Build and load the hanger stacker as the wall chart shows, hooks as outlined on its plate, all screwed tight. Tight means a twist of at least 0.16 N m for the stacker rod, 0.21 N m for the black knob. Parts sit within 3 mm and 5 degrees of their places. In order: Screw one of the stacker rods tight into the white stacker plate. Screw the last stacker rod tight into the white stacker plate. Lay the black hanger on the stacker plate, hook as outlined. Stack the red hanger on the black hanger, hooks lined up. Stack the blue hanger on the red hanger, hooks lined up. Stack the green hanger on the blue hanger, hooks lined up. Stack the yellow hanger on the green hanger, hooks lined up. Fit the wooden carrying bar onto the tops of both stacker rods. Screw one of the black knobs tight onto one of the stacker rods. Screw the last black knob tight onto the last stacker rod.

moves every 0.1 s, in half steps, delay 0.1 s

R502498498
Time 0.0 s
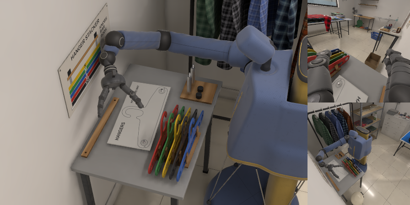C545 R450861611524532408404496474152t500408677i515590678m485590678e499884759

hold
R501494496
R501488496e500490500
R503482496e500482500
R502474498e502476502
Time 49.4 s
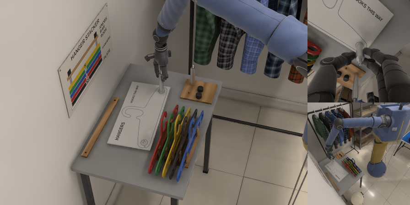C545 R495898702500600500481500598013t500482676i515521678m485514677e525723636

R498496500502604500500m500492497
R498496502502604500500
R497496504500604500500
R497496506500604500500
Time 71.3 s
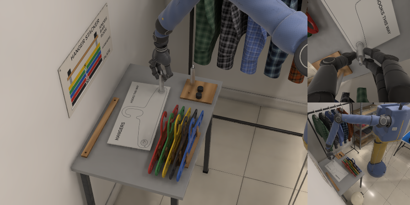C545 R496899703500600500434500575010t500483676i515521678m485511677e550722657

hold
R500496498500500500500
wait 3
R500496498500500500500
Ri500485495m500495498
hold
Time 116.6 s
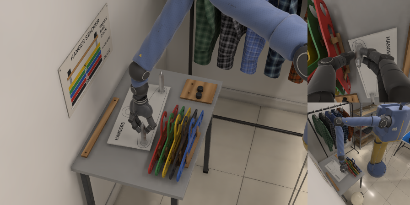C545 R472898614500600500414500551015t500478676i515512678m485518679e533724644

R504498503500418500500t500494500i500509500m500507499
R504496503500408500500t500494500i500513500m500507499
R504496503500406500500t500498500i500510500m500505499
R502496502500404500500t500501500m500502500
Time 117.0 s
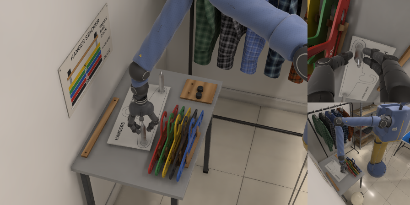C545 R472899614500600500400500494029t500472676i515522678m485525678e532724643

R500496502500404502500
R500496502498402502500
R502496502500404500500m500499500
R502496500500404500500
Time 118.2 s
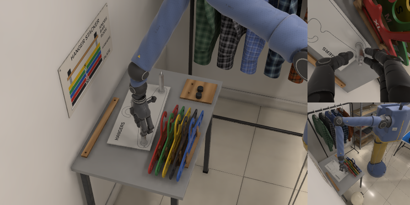C545 R471899614501600500560500420030t500473676i515526678m485525678e529721639

R502496498498400500500
R502496498500400500500
R503496496500398502500
R504496499500398502500
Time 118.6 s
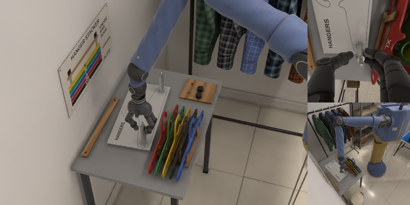C545 R471898614501600500598499482030t500473676i515526678m485525678e526719636

R504496499500400500500e484500484
R504496499500402500500
R503496496498400500500
R504496499498396500500
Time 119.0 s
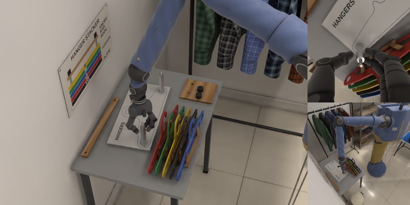C545 R471899614501600501584499554030t500473676i515526678m485525678e523716632

R504496501500394500500
R504494499500396502500e476492470
R506496499498398500500
R506496501498394500500
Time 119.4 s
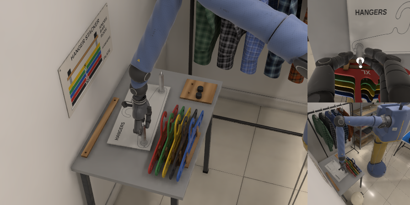C545 R472898613500600501522499598030t500473676i515526678m485525678e519712626

R506496501500396500500
R506494501500392502500
R506496501498392500500e465494446
R504496503498424500500
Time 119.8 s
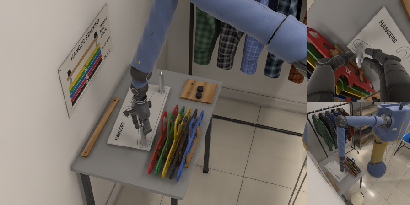C545 R472899613500600501446499584030t500473676i515526678m485525678e513708617

R502496500500466500500
hold
hold
hold
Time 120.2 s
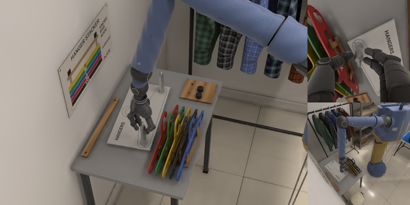C545 R472899613500600501427500568030t500473676i515526678m485525678e509707611

hold
Rt500504500i500496500m500495500
hold
R502496500500502500500t500504500m500495500
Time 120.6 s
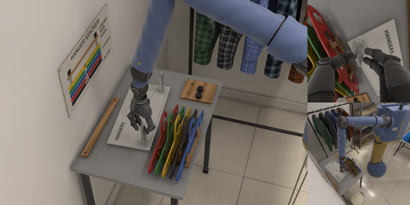C545 R472899613500600500427500569026t500475676i515524678m485523678e509707611

Rt500504500i500496500m500495500
R502496500500504502500t500499500i500496500m500495500
R502496500500506502500i500496500m500495500
R502496498500516500500i500496500m500495500
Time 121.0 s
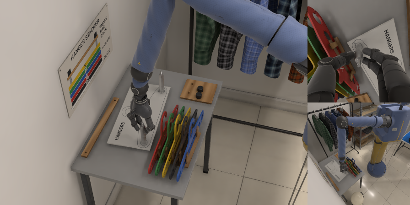C545 R472899614499600500429499570019t500476676i515519678m485517678e510707611

R502496498500532500500i500496500m500500499
R502496498500564500500i500496500m500501499
R505498497500592500500i500496500
R502498498500604500500i500496500
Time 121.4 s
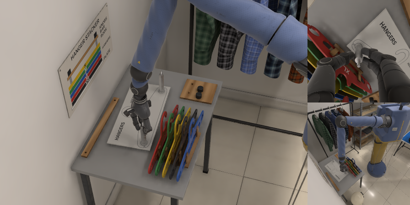C545 R472898614500600500458500591018t500476676i515515678m485518678e512708616

R502498498500608500500i500501500m500499500
R502498498502610500500t500505499i500498499m500495499
R503498496502606500500t500510497i500494498m500490497
R503498496500604500500t500514495i500490496m500486495
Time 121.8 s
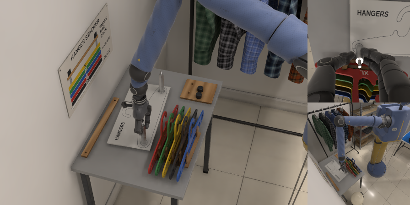C545 R471899614500600501535499594016t500478676i515513678m485520679e519712626

R500496498500604500500i500490496
R500496498500602500500t500512496i500489496m500485495
R501496496500600500500
R501496496500600500500i500489496
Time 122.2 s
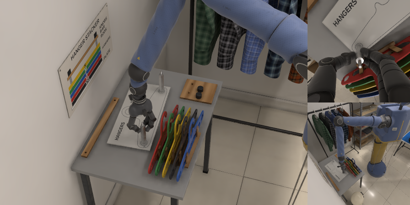C545 R471899614501600500590499543012t500481675i515513677m485519678e524716633

R501496496500600500500i500488496
R499496496502600502500
R499496496502600502500
R499498496500598502500
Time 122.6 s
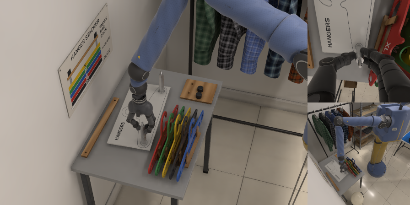C545 R472899615501600501595499470012t500481675i515512678m485518679e526719637

R497498495500600502500
R497498495500600500500
R497498495500600502500
R496498497500600502500
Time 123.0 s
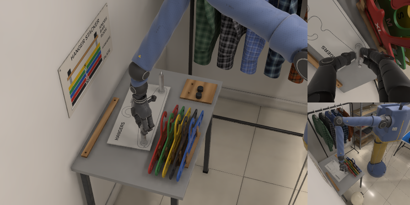C545 R472899615501600500550499413012t500481676i515512678m485518678e529721639

R496498497500600502500
R494498497500600502500
R494498497502600500500
R496498499502598500500
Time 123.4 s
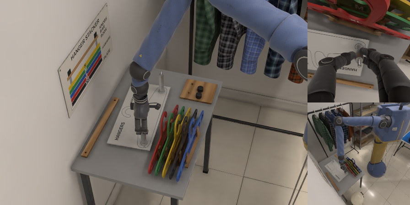C545 R473899614500600499478499402012t500480676i515511677m485517678e530722641

R496498499500596502500
R498498500500596502500t500514495i500491496
R498498502502596502500
R498498502502596500500
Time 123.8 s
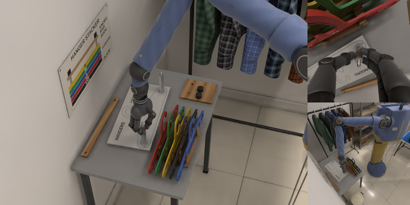C545 R473899614500600499420500441012t500479676i515510677m485517678e531723642

R500498500500596500500
R500498500500596502500
R500498500502594502500
R502498500502596500500
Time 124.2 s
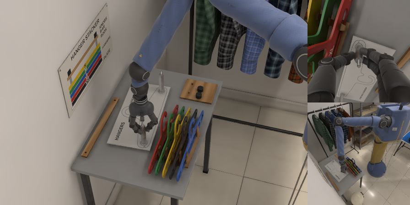C545 R472899614500600500400500508012t500479676i515510677m485517678e532724643

R502498500500590500500
R502498500500556502500
hold
hold
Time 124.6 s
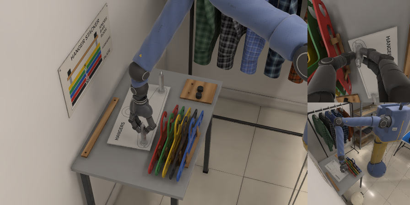C545 R472899614499600500417500556012t500480676i515511677m485517678e533725644

hold
Rt500507497i500495498m500494498
R504498501500496500500t500499500i500499500m500499500
R504498501500488500500t500498500i500501500m500501500
R504498501500476500500t500497500i500503500m500503500
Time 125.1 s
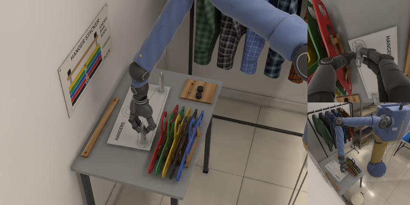C545 R472899614499600500417499555013t500479676i515511678m485518679e533725644

R504498501500446500500t500497500i500504500m500504500
R504496503500416500500t500494500i500511500m500507499
R502496502500404500500t500496500i500513500
R502496502500402500500t500499500i500510500
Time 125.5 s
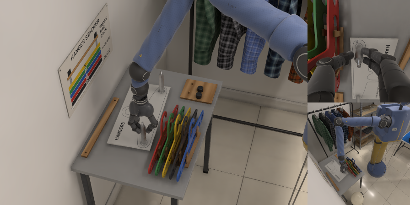C545 R472899614500600500402500520023t500474676i515517678m485522678e533724644

R502496502500402500500i500504500m500501500
R502496502500404502500
R500496500500404502500
R502496502500402500500
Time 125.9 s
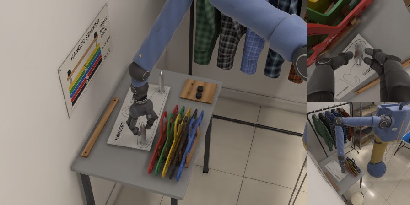C545 R472899614499600500414499449030t500473676i515526678m485526678e532723643

R500496500500402500500e487508490
R500496500500400500500
R502498500500400500500
R502498498498402500500
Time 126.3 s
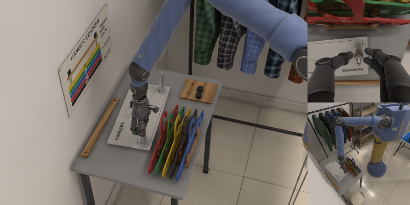C545 R472899615500600500470500405030t500473676i515526678m485525678e530722641

R502496500500402500500
R500496500500414500500
R502496498500450500500
R502496498
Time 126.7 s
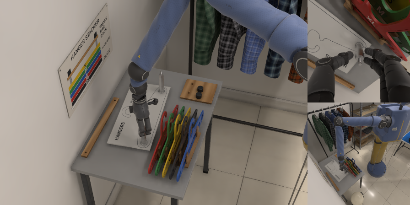C545 R471899615501600500538499408030t500473676i515526678m485525678e529721640

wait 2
R504496501500500500500
Ri500499500m500499500
Rt500504500i500496500m500495500
Ri500496500
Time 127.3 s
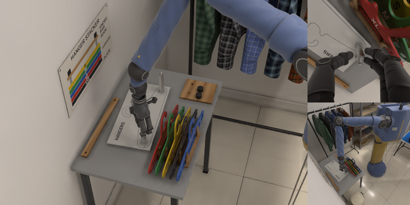C545 R471899615501600500545499411029t500473676i515525678m485525678e529721639

Ri500496500m500495500
R502496498500502500500t500504500i500496500m500495500
R502496498500504500500i500496500m500495500
R502498500500506502500t500503500i500496500m500495500
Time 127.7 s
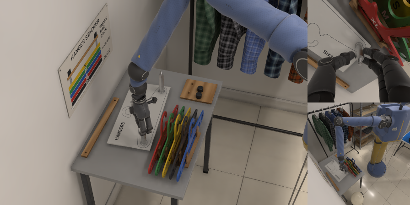C545 R471899614501600500544499410019t500478676i515521678m485519678e529721639

R502498500500512502500t500499500i500501500m500495500
R504496501500524500500m500495500
R504496501500544500500m500495500
R504498501500564500500t500507498i500494498m500495498
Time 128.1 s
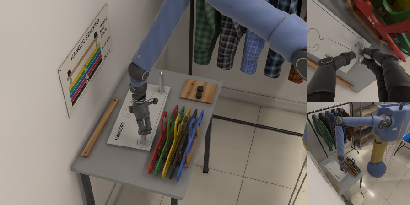C545 R471899615500600499531499405017t500478676i515521678m485514679e529721640

R504498501500574500500t500516495i500486496m500489495
R504496499500578500500t500524489i500480492m500483491
R506496499502570500500t500525488i500479492m500482491
R507496497502562500500t500526487i500479491
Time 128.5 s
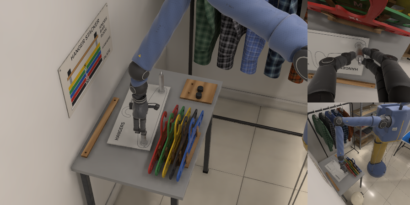C545 R471899615500600499477499403010t500481676i515518677m485509676e530722641

R505496495500554500500t500525488m500485493
R505496495500552500500
R505496495500554500500
R505496495500552500500
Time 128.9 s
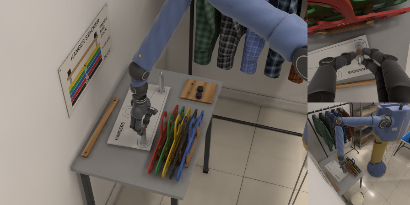C545 R472899615500600500440500420010t500481676i515518677m485509676e531722642

R505496495500536500500
R503496494500516500500
hold
hold
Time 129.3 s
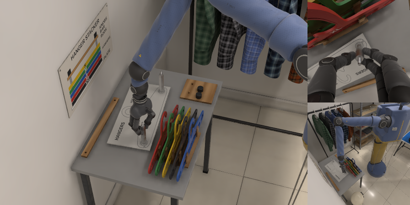C545 R472899615500600500424500436010t500481676i515518677m485509676e531723642

R503496492500540502500t500526488m500486494
R503494492500578502500
R503494492498564500500
R501496492498526500500
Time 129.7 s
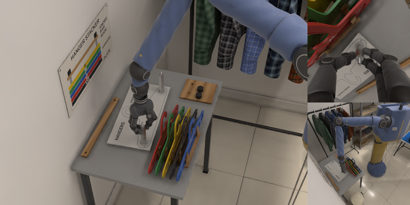C545 R472899615499600500406500465010t500481676i515518677m485509676e532723643

hold
hold
R501496490500538500500
R501496490500576500500
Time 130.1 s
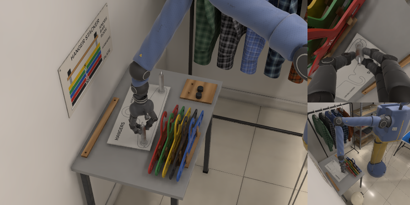C545 R472899615500600500404500473010t500481676i515518677m485509676e532723643

R499494490500564500500
R499494490500526502500
hold
hold
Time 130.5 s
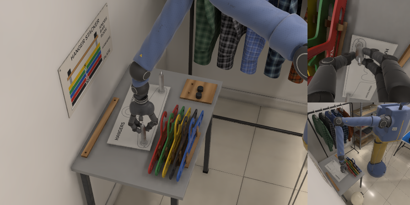C545 R473899615499600501400499510010t500481676i515518677m485509676e532724643

R498496490498524500500
R498496490498544500500t500526487i500478491m500487494
R498494490498534500500
hold
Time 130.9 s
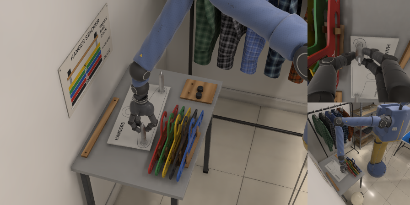C545 R473899615500600500404500529010t500481676i515518677m485509677e532724644

R498496490500502502500
hold
hold
R502496498500500500500
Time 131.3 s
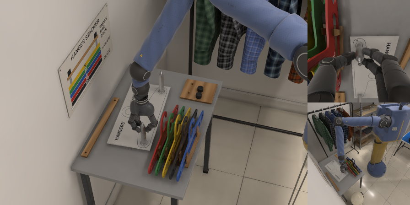C545 R473899615499600501405499531010t500481675i515518677m485509677e533724644

hold
hold
hold
R504496501
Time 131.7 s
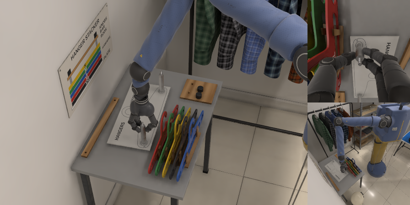C545 R473899615500600501405499531010t500482675i515518677m485509677e532724644

hold
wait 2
Rt500524488i500478491m500488495
R501496496t500512495i500489496m500494498
R497494492t500499500i500500501m500501500
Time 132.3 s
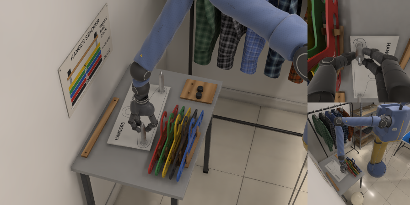C545 R473899615499600501405499531010t500482675i515519677m485509677e533724644

R495494491498500500500t500498500i500501500m500502500
Rt500498500i500503500m500503500
Rt500497500i500504500m500504500
Rt500492500i500509500m500516501
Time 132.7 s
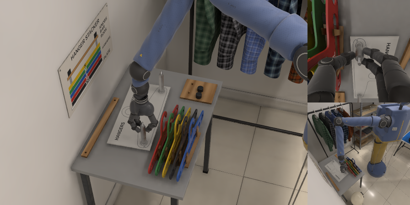C545 R473899615500600500405500531015t500479676i515521678m485511677e533724644

R499496494t500487500i500509500m500522501
Rt500492500i500506500m500521500
Rt500497500m500509500
Rm500500501
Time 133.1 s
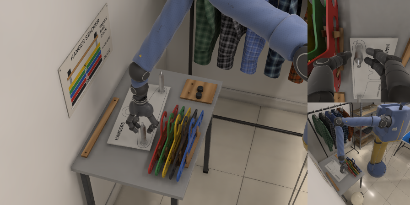C545 R472899614500600500405500531040t500467676i515529678m485531678e532724644

hold
Rm500497500
R502480498
R502456498
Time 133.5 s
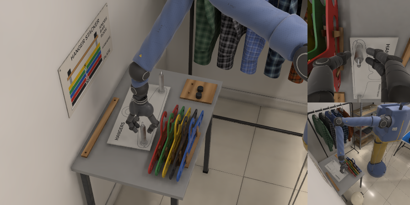C545 R472899614500600500405500531041t500468676i515530678m485531678e532724644

R502430500
R504416499
R502418500
R504438501
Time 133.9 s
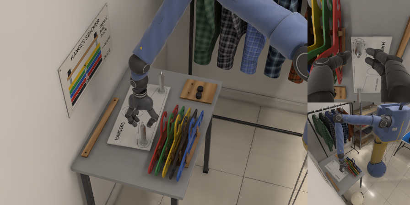C545 R472886614499600500405499531040t500468676i515530678m485530678e535713644

R502462500
R502484500
hold
hold
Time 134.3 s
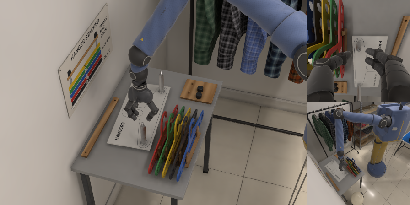C545 R472878614499600500405499531040t500468676i515530678m485530678e537706643

hold
R504496499
hold
hold
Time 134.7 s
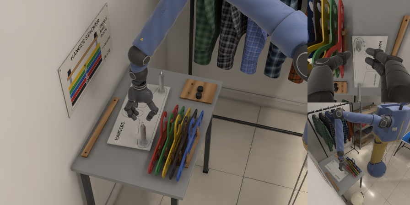C545 R472878614500600500405500531040t500468676i515530678m485530678e537706643

hold
Rt500500501i500501501m500501501
Rt500490504i500511503m500510503
Rt500473506i500530505m500529505
Rt500457503i500548502m500548502
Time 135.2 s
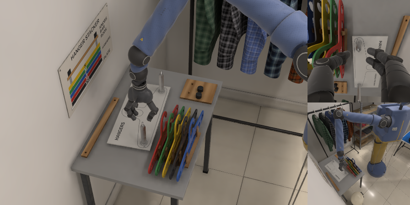C545 R472878614500600500405500531053t500462679i515537680m485537680e537706643

Rt500455498i500547497m500547497
Rt500468494i500531494m500531494
Rt500483495m500514496
Rt500489496
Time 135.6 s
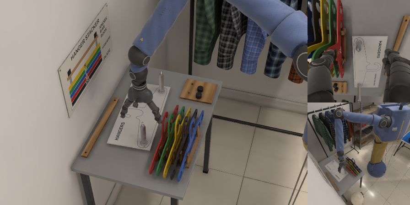C545 R472878614500600500405500531151t500414679i515588679m485587679e537706643

Rt500491496
hold
Rt500501500i500499499m500500498
Ri500490503m500494502
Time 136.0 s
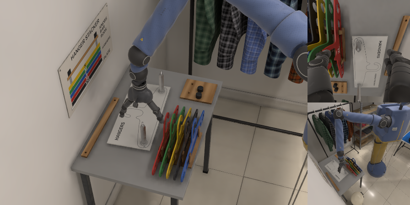C545 R472878614500600500405500531152t500407676i515590678m485591678e537706643

Ri500479506m500479506
Rt500496497i500479506m500479506
Rt500507502i500479504m500479505
Rt500526509i500479503m500479503
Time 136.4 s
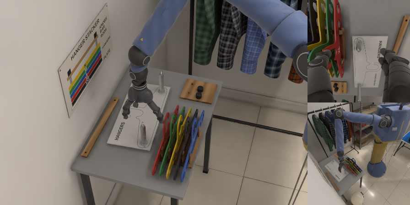C545 R472878614500600500405500531140t500408676i515570683m485571683e537706643

Rt500526508i500479501m500479502
Rt500527506i500479500m500479501
Rt500527503i500479499m500479499
Rt500527501i500479497m500479498
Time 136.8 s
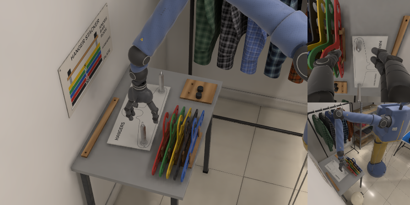C545 R472878614500600500405500531083t500439685i515544685m485546686e537706643

Rt500523499i500479496m500479497
Rt500518497i500483496m500484496
Rt500515496i500487495m500488496
R504494501501502504500t500513495i500493497m500492496
